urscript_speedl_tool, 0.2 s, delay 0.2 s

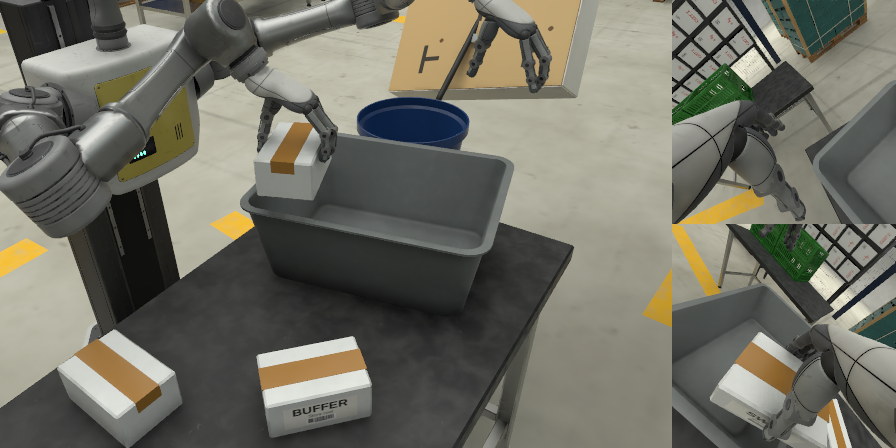R -80 449 899, -1 100 0, 98 1 -19, 96, tips 9 -8 133, 25 104 136, 6 104 135, -11 103 131. L 291 377 1015, 0 100 0, -82 0 57, 104, tips 9 10 133, 25 -112 135, 7 -113 135, -11 -113 131. Camera 1474, -1 56 83, 100 3 0

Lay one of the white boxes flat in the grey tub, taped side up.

speedl(in_tool([0.071, 0.042, 0.013, 0.00, -0.03, 0.18]), a=5) # right
rq_move(56) # right
set_thumb([0.000, 0.000, 0.000]) # right
set_index([0.000, 0.000, 0.000]) # right
set_middle([0.000, 0.000, 0.000]) # right
set_ring([0.000, 0.000, 0.000]) # right
speedl(in_tool([-0.002, 0.000, 0.000, 0.00, 0.00, 0.00]), a=5) # left
rq_move(0) # left
set_thumb([0.000, 0.000, 0.000]) # left
set_index([0.000, 0.000, 0.000]) # left
set_middle([0.000, 0.000, 0.000]) # left
set_ring([0.000, 0.000, 0.000]) # left
